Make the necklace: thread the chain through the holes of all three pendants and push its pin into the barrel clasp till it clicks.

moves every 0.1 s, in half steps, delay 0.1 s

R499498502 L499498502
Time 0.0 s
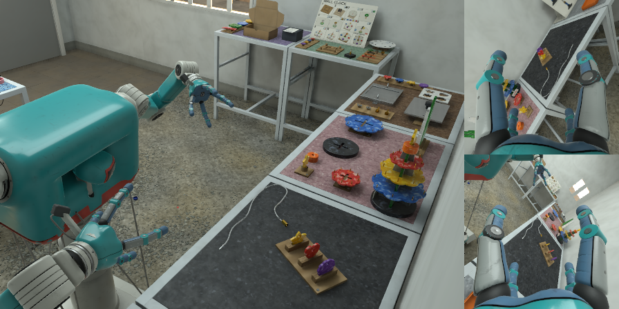C532 R454628393536522591593491465126t500427623i572500623m500572623r428500623e383666357 L486641548547530417413502452126t500573623i573500623m500427623r427500623e420676622

Li502500499r498500499
Li508500496r492500496
Li514500492r486500492
Li519500488r481500488
Li514500491r486500491
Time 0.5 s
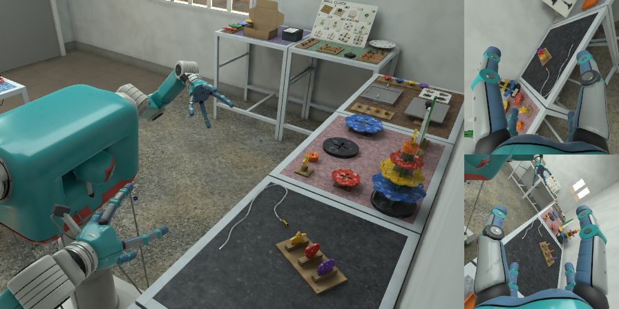C532 R454628393536522590593491465126t500427623i572500623m500572623r428500623e383666357 L486641548547530417413502452126t500573623i586500616m500427623r414500616e420676622

Li510500493r490500493
Li505500496r495500496
hold
hold
Ri502500499r498500499 Li501500499r499500499
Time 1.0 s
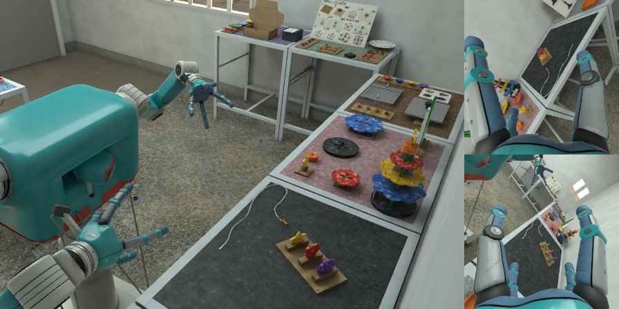C532 R454628393536522591593491465126t500427623i573500623m500572623r427500623e383666357 L486641548547530417413502452126t500573623i596500609m500427623r404500609e420676622

Ri509500496r491500496
Ri512500494r488500494
Ri520500487r480500487
hold
Ri511500492r489500492
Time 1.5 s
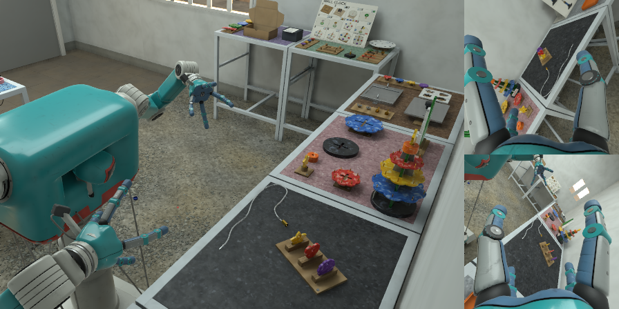C532 R454628393536522591593491465126t500427623i591500613m500572623r409500613e383666357 L486641548547530417413502452126t500573623i596500608m500427623r404500608e420676622

Ri505500496r495500496
Ri502500498r498500498
Rt500501500m500499500 Lt500499500m500501500
R498494499t500509500m500491500 L497494501t500491500m500509500e471462520
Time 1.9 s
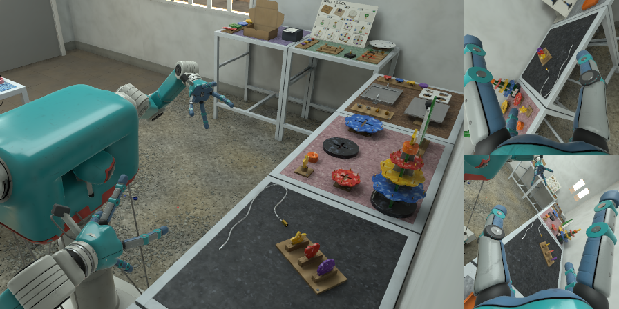C532 R454628393536522591593491465126t500427623i594500610m500572623r406500610e383666357 L486641548547530417413502452126t500573623i596500608m500427623r404500608e420676622

R498490499t500512500m500488500 L497490501t500488500m500512500e433400544
R497490501t500511500m500489500 L500492500t500489500m500511500e435396540
Rt500508499m500490499 Lt500492500m500511500e472446516
Rt500506500m500490500 Lt500494500m500511500
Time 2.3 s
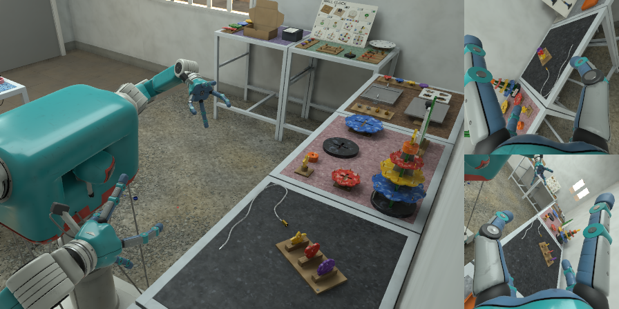C532 R453627393536522591593491465106t500440623i592500612m500560624r408500612e383665356 L486640548546531417412502452106t500560624i596500608m500440623r404500608e410659628

Rt500505500m500489500 Lt500495500m500511500
Rt500506500m500488500 Lt500495500m500511500
Rt500507500m500489500 Lt500494499m500511497
Rt500508500m500488500 Lt500492500m500511494
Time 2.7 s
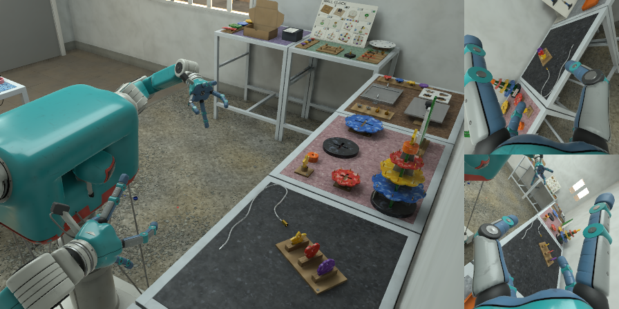C532 R454627393536522590593491465085t500448623i592500612m500546623r408500612e383665357 L486640548546530417412502452086t500553624i596500608m500453623r404500608e410660628

R499496502t500508500m500488500 Lt500492500m500512490
Rt500507500m500488500 Lt500492498m500512490
Rt500508500m500487500 Lt500493496m500511493
R498496499t500512500m500487500 Lt500491493m500511497
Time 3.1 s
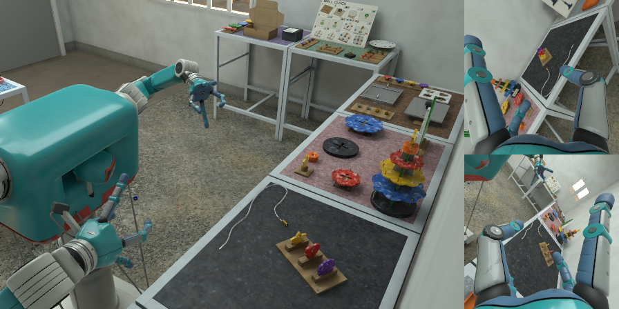C532 R454627393536522591593491465062t500457623i592500612m500533624r408500612e383665357 L486640548546530417412502452060t500542622i596500608m500469613r404500608e410660628

Rt500512500m500487500 Lt500488490m500511499
Rt500512500m500494500 Lt500488492
Rt500513500m500495500 Lt500491495m500505500
R499496502t500509500m500497499 L499494502t500494498m500504500e493488503
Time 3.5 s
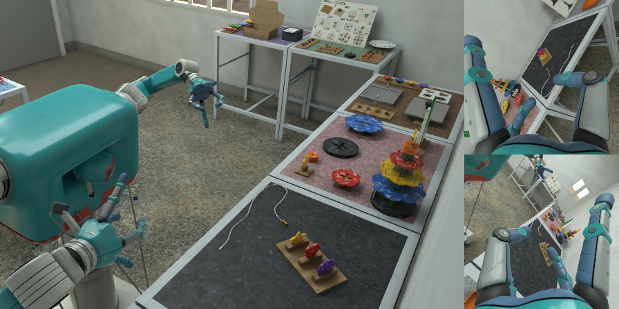C532 R454627393536522591593491465035t500472623i592500612m500521624r408500612e383665356 L486640548546530417412502452034t500528612i596500608m500480611r404500608e410660628

R499482502t500509496i503500498m500483493r497500498e502488504 L497482501t500495499e493478503
R497466501t500504500i504500497m500499500r496500497e503472507 L497466501t500496500e508488498
R497456501t500507497i502500498m500491496r498500498e503462507 L497458501t500494500e521498492
R500458500t500497502i501500499m500507503r499500499e502462508 L500460500e524502491
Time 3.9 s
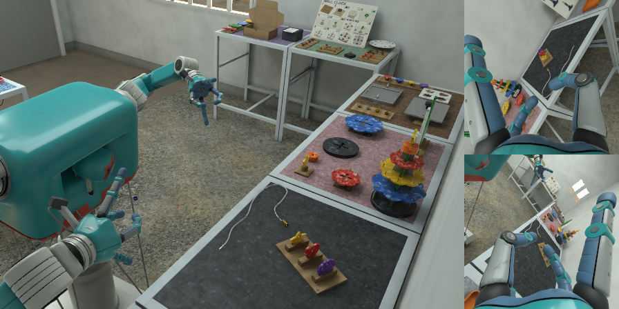C532 R453622393536522590593491465017t500482622i595500610m500513621r405500610e384659357 L485635548546530417412502452025t500522611i596500608m500483611r404500608e412657628

R500470500t500499501i502500498r498500498e501472506 L500470500t500496500e522504490
R500486500e502490504 L500484500t500499499i499500501m500504498r501500501e518512490
R500498500m500503501 L500494500t500498500i501500500m500500501r499500500e510512495
Ri503500497m500501500r497500497 Lt500498499i499500501m500503498r501500501
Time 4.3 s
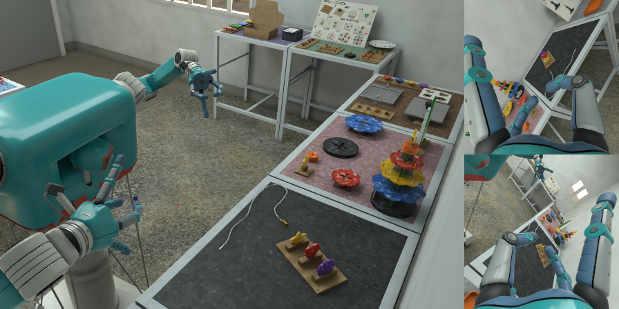C532 R454617393536522591593491465022t500482623i594500611m500518623r406500611e384656359 L486630548547530417413502452019t500517610i596500608m500485610r404500608e416659626

Lt500499501i499500500m500498501r501500500
Ri503500497r497500497 Li500500499r500500499
Ri502500498r498500498 Li503500497m500498501r497500497
L500498500i503500497r497500497 B500500503
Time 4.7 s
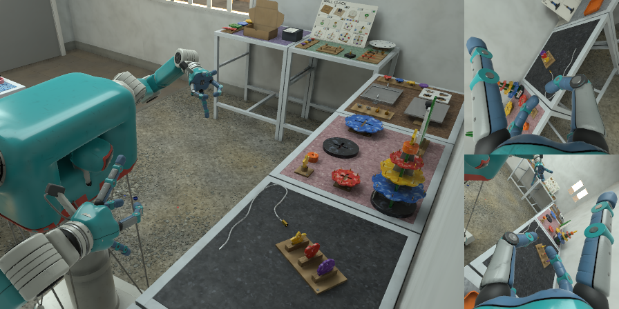C532 R454617393536522591593491465023t500482623i594500611m500518623r406500611e384656359 L486630548547530417413502452019t500517611i593500611m500484611r407500611e416659626

B500500508
Ri502500498r498500498 Li503500497r497500497 B500500516
B500500523
R498496503 B500501528
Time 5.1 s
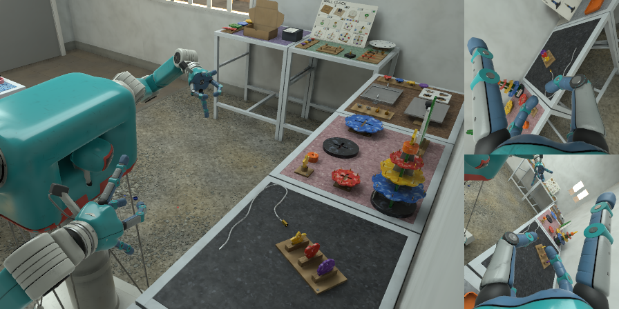C532 R456617395534522591594491467023t500482623i593500611m500518623r407500611e389656358 L484630551549530418414502449019t500517611i593500611m500484611r407500611e411658627

Ri502500498r498500498 L499498502 B499502533
B499502539
Ri502500498r498500498 B500503544
R502498501i502500498r498500498 L499498502 B500504549
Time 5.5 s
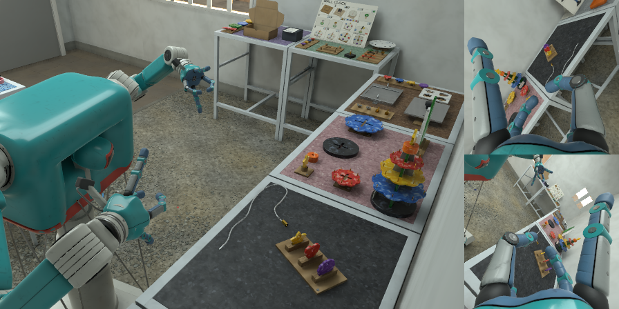C532 R465617403524522594597491477023t500482623i592500612m500518623r408500612e403656360 L477630561557530423419502441019t500517611i593500611m500483611r407500611e396659629

Ri502500498r498500498 B500505554
Ri502500498r498500498 B499506559
B499508562
Ri504500497r496500497 B500509567
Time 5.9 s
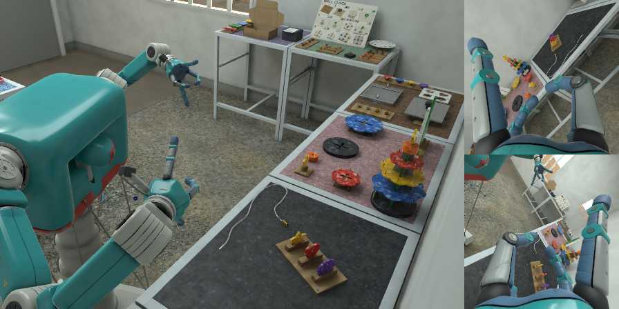C532 R480617418507522597599491495023t500482623i590500614m500518623r410500614e424656365 L463630576570530435431502427019t500517611i593500611m500483611r407500611e373659629

L499498502 B500511573
B500512575
R499496502i503500497r497500497 B501514579
Ri503500497r497500497 B502516582
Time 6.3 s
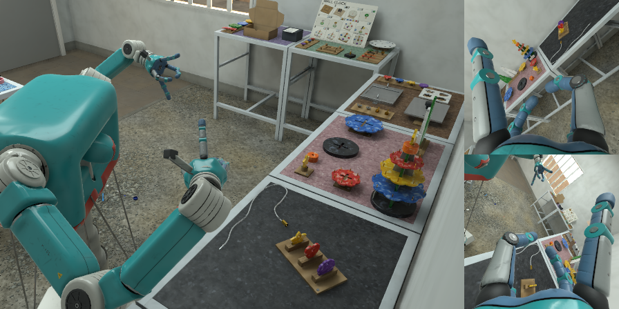C532 R491617437489522597599491513023t500482623i594500611m500518623r406500611e450656376 L445630589580530449446502416019t500517611i593500611m500483611r407500611e343659623

Ri503500497r497500497 B503517584
B502519581
B502521577
B501523578
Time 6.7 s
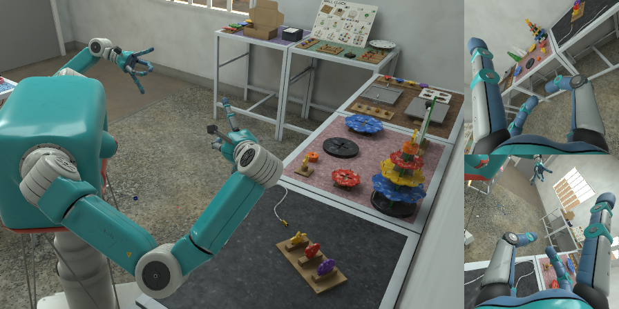C532 R502617466465522591592491538023t500482623i593500611m500518623r407500611e479656397 L420630602591530471469502405019t500517611i593500611m500483611r407500611e312659608

B501525580
B501527581
B501529577
B501532570
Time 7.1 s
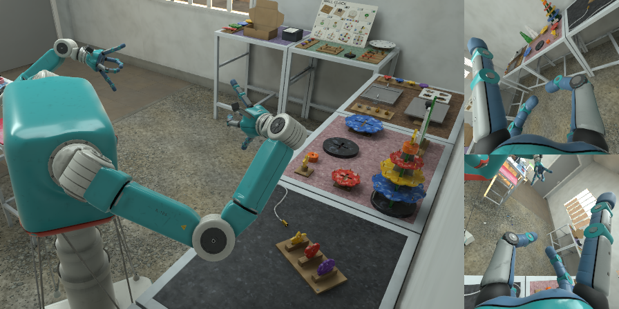C532 R506617503440522576577491563023t500482623i593500611m500518623r407500611e502656425 L388630608595530499498502400019t500517611i593500611m500483611r407500611e285659585

B500533571
B499535569
B499538565
B499540566
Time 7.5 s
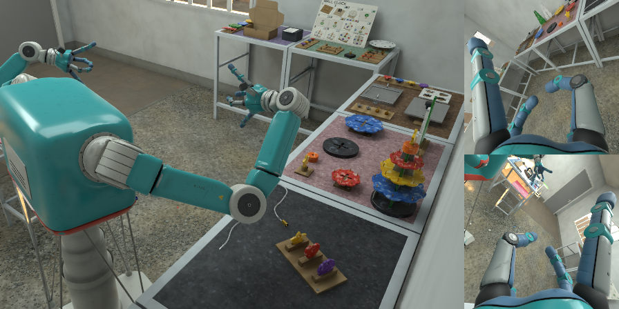C532 R502617532423522560560491580023t500482623i593500611m500518623r407500611e516656455 L362630605593530521522502402019t500517611i593500611m500483611r407500611e268659559

L499498502 B499542561
B498544554
B497546549
B497548543
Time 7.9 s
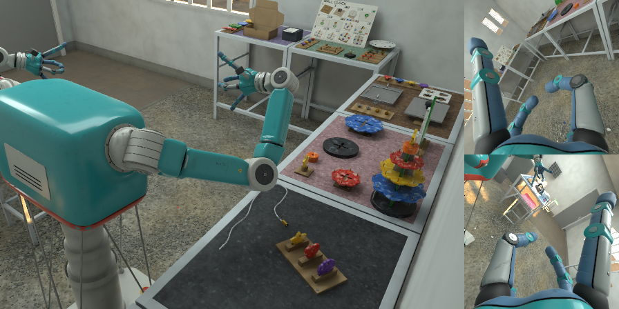C532 R494617555413522544543491590023t500482623i593500611m500518623r407500611e523656485 L342630600587530539541502409019t500517611i593500611m500483611r407500611e258659534

B497550544
B497551547
L500498500 B498552546
B499553551
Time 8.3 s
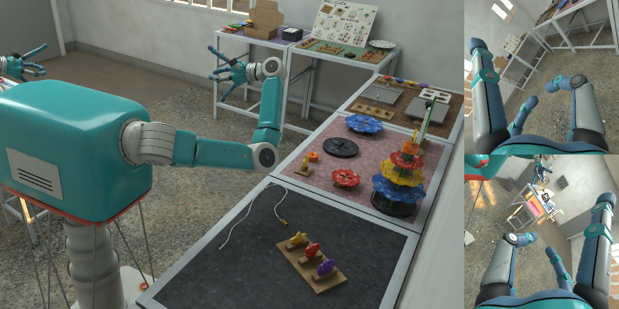C532 R487617567408522533532491594023t500482623i593500611m500518623r407500611e523656501 L330630594582530549551502414019t500517611i593500611m500483611r407500611e255659519

B501554550
B503555542
B505556532
B507557513
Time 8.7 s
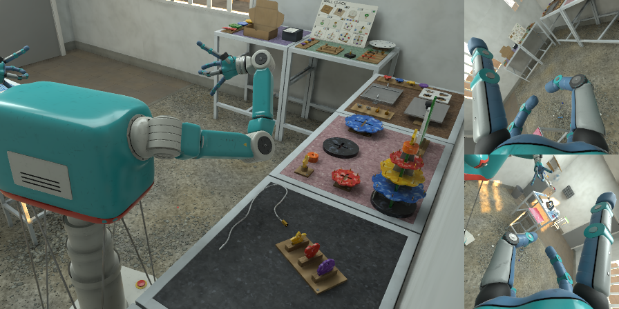C532 R473617582404522517515491598023t500482623i593500611m500518623r407500611e521656522 L314630582572530562565502424019t500517611i593500611m500483611r407500611e253659498

R501498498 L502498501 B507558496
B506559489
R501496494
L499498497
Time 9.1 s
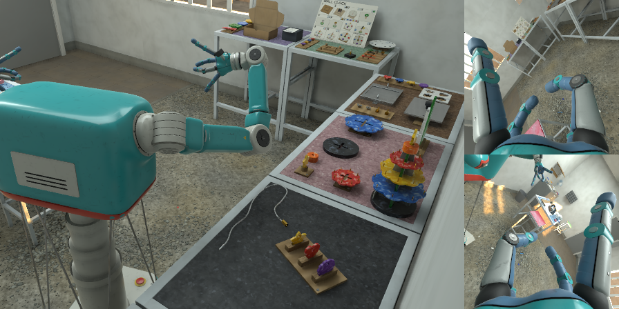C532 R473617584404522517515491598023t500482623i593500611m500518623r407500611e521656522 L314630583572530563565502424019t500517611i593500611m500483611r407500611e253659499

hold
hold
hold
hold
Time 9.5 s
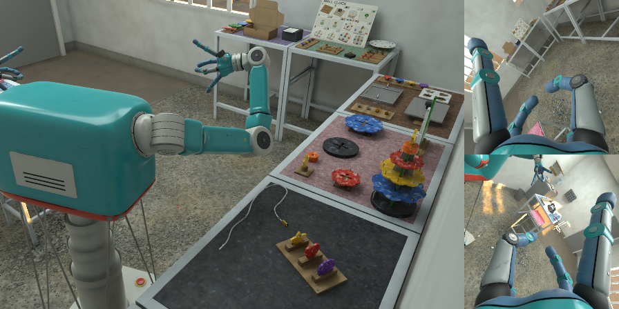C532 R474617582404522518516491598023t500482623i593500611m500518623r407500611e521656521 L315630584573530562564502423019t500517611i593500611m500483611r407500611e253659500

B500500499
B502500492
B506500477
R506498501 B511501461
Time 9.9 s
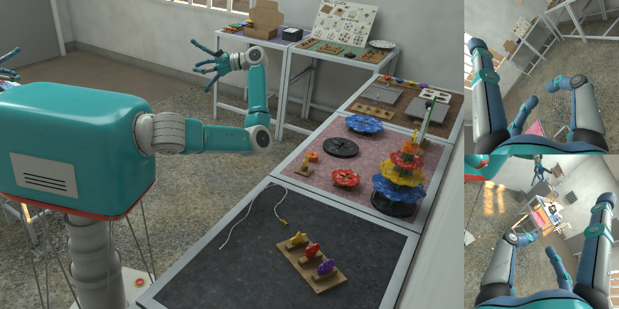C532 R473616581404523517515491598023t500482623i593500611m500518623r407500611e522656520 L314630582572530562565502424019t500517611i593500611m500483611r407500611e253659500

L506500509 B513501452
B515501444
B516499437
R504500500 L503498502 B518498427
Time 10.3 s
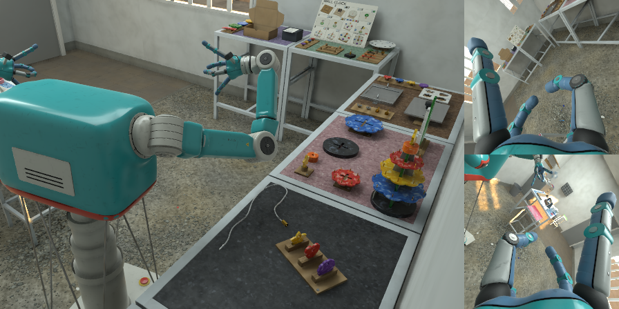C532 R485617576407523529528491596023t500482623i593500611m500518623r407500611e526656508 L328630597579530553555502416019t500517611i593500611m500483611r407500611e257659525

L503498499 B520496420
B521494419
B521492421
B521491426
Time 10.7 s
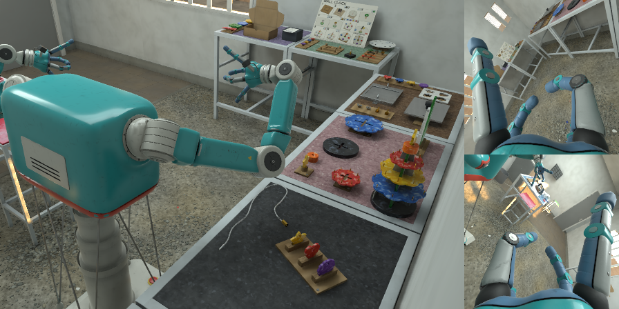C532 R506617559417522550550491586023t500482623i593500611m500518623r407500611e528656482 L358630617590530532533502406019t500517611i593500611m500483611r407500611e272659566

B521488434
B521486444
B519485447
B518483454
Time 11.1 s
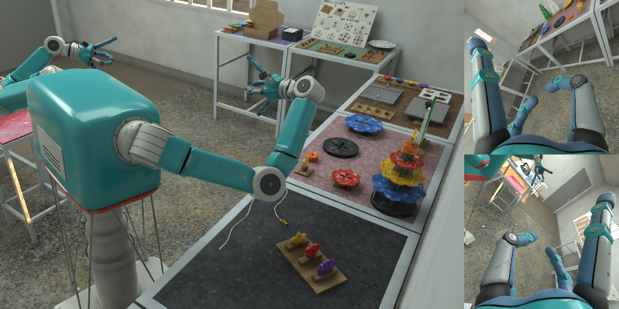C532 R523617535434522571572491569023t500482623i593500611m500518623r407500611e524656458 L397630631595530506506502400019t500517611i593500611m500483611r407500611e296658601

B516481462
B515480468
R497498501 B514478478
L498498499 B512477489
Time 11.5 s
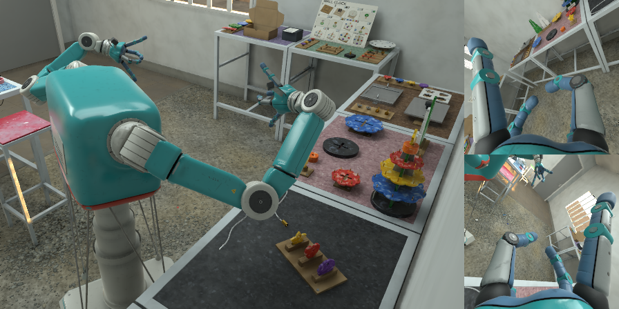C532 R529617522444522580581491558023t500482623i593500611m500518623r407500611e519656444 L417630634595530493492502400019t500517611i593500611m500483611r407500611e315658621

B509476499
L494496499 B506476504
R497494498
B503476503
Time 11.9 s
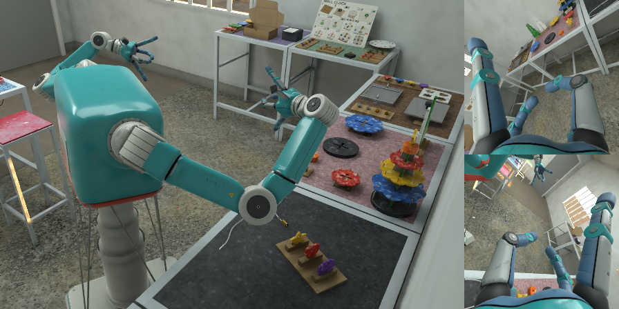C532 R531617520446522581582491557023t500482623i593500611m500518623r407500611e520656444 L422630635595530491490502401019t500517611i593500611m500483611r407500611e318659622

B503476499
B504476496
B504476493
B504476492
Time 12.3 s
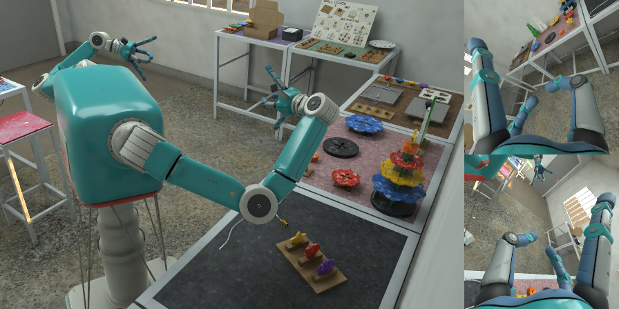C532 R532617520447522582582491556023t500482623i593500611m500518623r407500611e520656444 L423630636595531490489502401019t500517611i593500611m500483611r407500611e319659623

B505476489
B506475488
B506475491
B506475493
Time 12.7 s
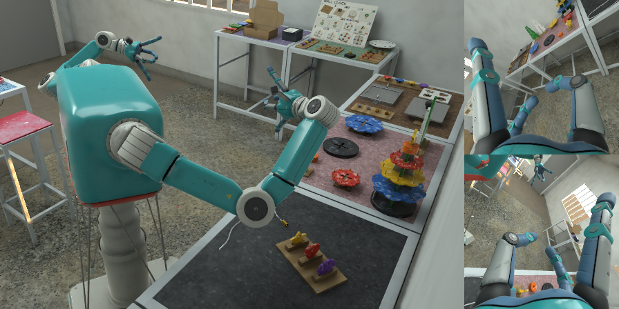C532 R533617516450522584584491553023t500482623i593500611m500518623r407500611e518656440 L429630636594530487485502401019t500517611i593500611m500483611r407500611e325659627

B506474490
B506474489
B506473489
B506473489
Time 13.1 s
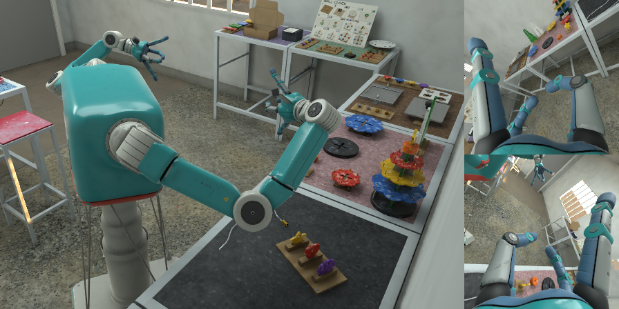C532 R534617512453522586587491549023t500482623i593500611m500518623r407500611e516656436 L435630636594530483481502402019t500517611i593500611m500483611r407500611e331659632

B507472489
B507472488
B507471493
B506470493
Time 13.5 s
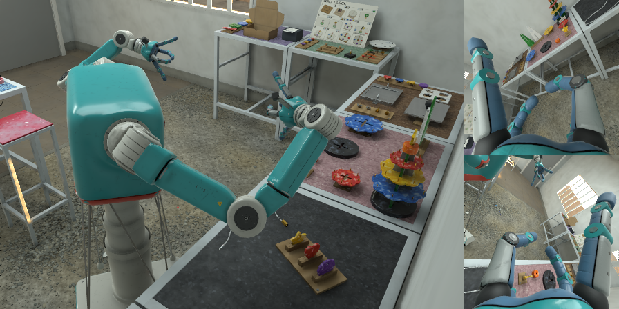C532 R536617506459522588589491544023t500482623i593500611m500518623r407500611e513656431 L444630636592531477475502403019t500517611i593500611m500483611r407500611e341659638

B506470493
B506469491
B507469493
B506468493
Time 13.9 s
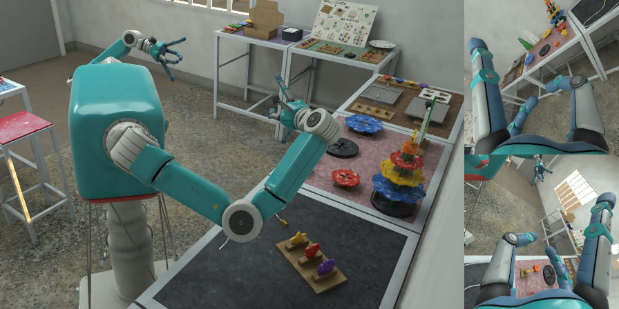C532 R537617499465522591592491538023t500482623i593500611m500518623r407500611e509656426 L454630634591530471469502405019t500517611i593500611m500483611r407500611e350659644

B506468499
B505468496
B505467497
B505467495
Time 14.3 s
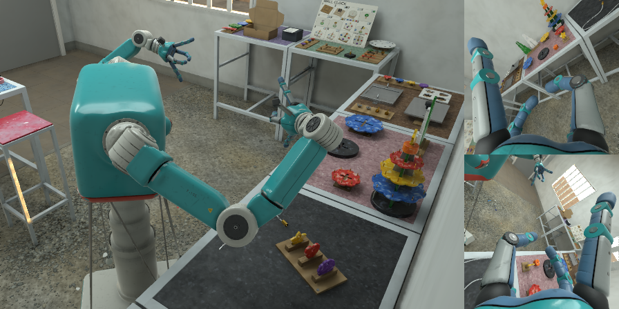C532 R538617496467522592593491535023t500482623i593500611m500518623r407500611e508656424 L460630634590530468466502406019t500517611i593500611m500483611r407500611e357659647

B505466496
B504466499
B503466499
B503465497
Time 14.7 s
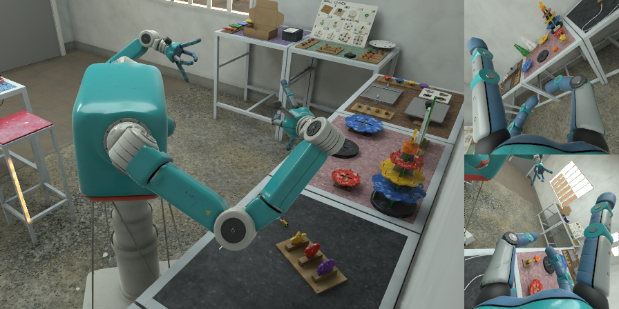C532 R539617492471522593594491532023t500482623i593500611m500518623r407500611e507656422 L465630633589530465463502407019t500517611i593500611m500483611r407500611e362659649

B503465495
B502465498
B501465499
B501465498
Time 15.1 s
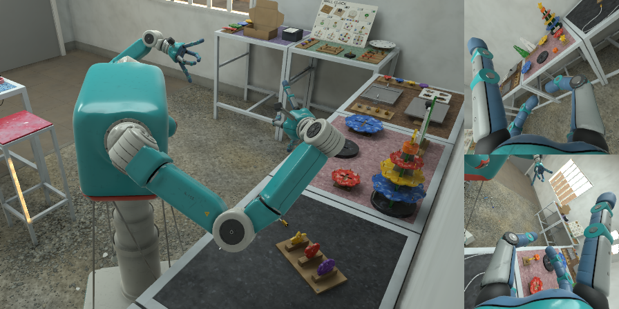C532 R539617491472522593595491530023t500482623i593500611m500518623r407500611e506656421 L468630633588530464461502408019t500517611i593500611m500483611r407500611e365659650

hold
hold
hold
B500500500
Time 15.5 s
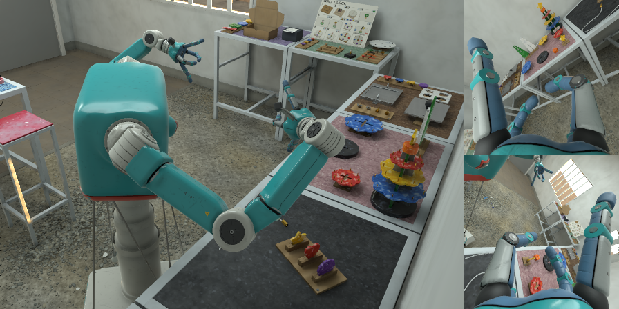C532 R539617491472522593595491530023t500482623i593500611m500518623r407500611e506656421 L468630633588530464461502408019t500517611i593500611m500483611r407500611e365659650

hold
hold
hold
hold
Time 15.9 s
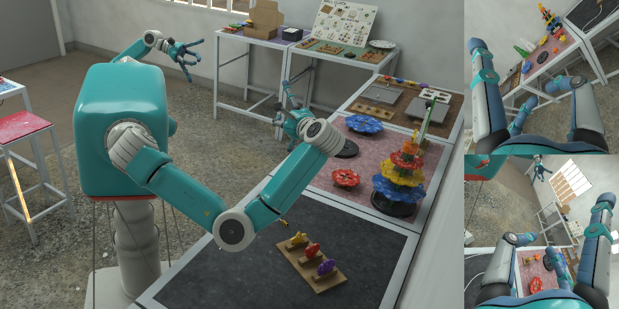C532 R539617491472522593595491530023t500482623i593500611m500518623r407500611e506656421 L468630633588530464461502408019t500517611i593500611m500483611r407500611e365659650

hold
hold
hold
hold
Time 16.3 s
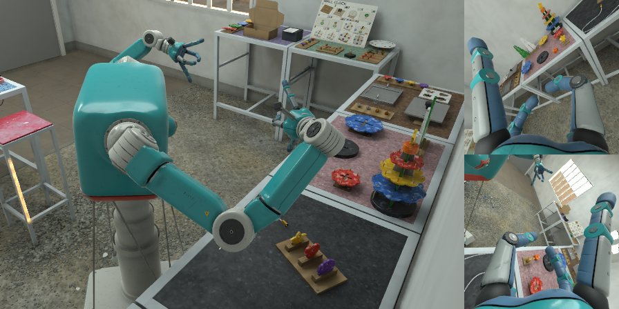C532 R539617491472522593595491530023t500482623i593500611m500518623r407500611e506656421 L468630633588530464461502408019t500517611i593500611m500483611r407500611e365659650

hold
hold
hold
hold
